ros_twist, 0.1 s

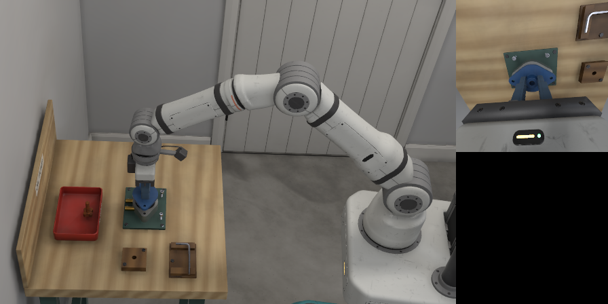R 699 0 76, 0 0 -100, -14 99 0, 23. Camera 493 1197 1427, 1 -71 -70, -99 -10 9

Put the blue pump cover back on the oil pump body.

twist: {linear: {x: 0.002, y: 0.001, z: -0.026}, angular: {x: 0.00, y: 0.00, z: 0.00}}
gripper: {position: 0.000}
